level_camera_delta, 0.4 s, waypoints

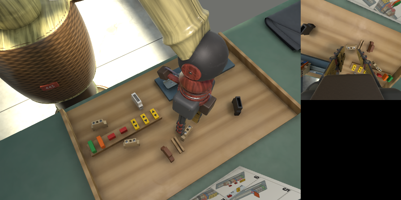R 74 554 243, 0 100 1, -62 1 -79, 44. Camera 644, -4 87 50, 100 5 0

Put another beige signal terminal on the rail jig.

R501517497499501500500
